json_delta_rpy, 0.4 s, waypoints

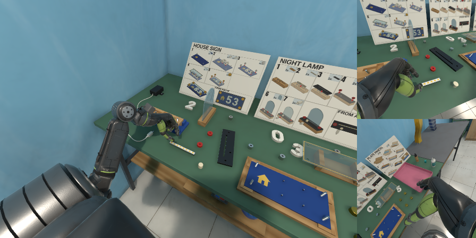R 321 -363 1107, 56 52 -65, 47 -84 -27, 96, tips 15 -12 123, 21 106 124, 4 106 125, -13 107 122, -28 104 102. L 406 332 840, 9 -58 -81, -99 -13 -1, 10, tips 15 -29 124, 15 -64 125, 6 -44 74, -10 -40 66, -21 -39 59. Base. Head 39 41. Camera 84 53 1306, 59 47 -66, 63 -78 0

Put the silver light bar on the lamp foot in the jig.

{"right": {"position": {"x": 0.3, "y": -0.7, "z": -0.3}, "rotation": {"roll": 0.0, "pitch": 0.1, "yaw": 0.0}}, "left": {"position": {"x": -0.4, "y": -4.2, "z": -9.9}, "rotation": {"roll": 0.4, "pitch": 0.4, "yaw": 0.1}, "grip": 0.13, "thumb": {"thumb_x": -0.2, "thumb_y": 2.0, "thumb_z": 0.3}, "index": {"index_x": -0.6, "index_y": -2.1, "index_z": 0.3}, "middle": {"middle_x": -0.1, "middle_y": 0.0, "middle_z": -0.5}, "ring": {"ring_x": 0.0, "ring_y": 0.0, "ring_z": 0.3}, "little": {"little_x": 0.1, "little_y": 0.1, "little_z": -0.5}}, "base": {"forward": 0.0, "left": 0.2, "turn_left": 0.0}}
